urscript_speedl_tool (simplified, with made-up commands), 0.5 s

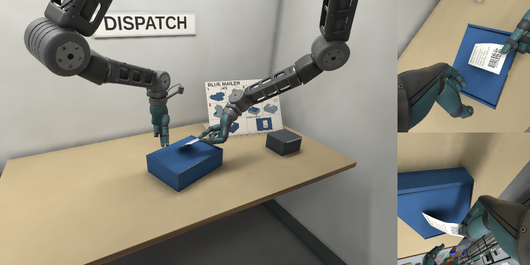R 12 433 845, -94 16 -29, 28 84 -47, 0, tips 15 40 124, 17 50 125, 6 45 63, -10 43 56. L -125 413 787, 11 77 -63, 15 -64 -75, 49, tips 15 -15 124, 23 -79 125, 6 -79 125, -10 -40 66. Base. Camera 577, 0 43 90, 100 0 0

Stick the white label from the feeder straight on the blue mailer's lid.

right: speedl(in_tool([0.033, 0.045, 0.010, -0.17, 0.05, 0.29]), a=5)
right: rq_move(255)
right: set_thumb([0.000, 0.000, 0.000])
right: set_index([0.000, 0.000, 0.000])
right: set_middle([0.000, 0.000, 0.000])
right: set_ring([0.000, 0.000, 0.000])
left: speedl(in_tool([0.024, -0.037, -0.013, 0.00, 0.00, 0.00]), a=5)
left: rq_move(124)
left: set_thumb([0.000, 0.000, 0.000])
left: set_index([0.000, 0.000, 0.000])
left: set_middle([0.000, 0.000, 0.000])
left: set_ring([0.000, 0.000, 0.000])
set_base([0.000, 0.000, 0.000])
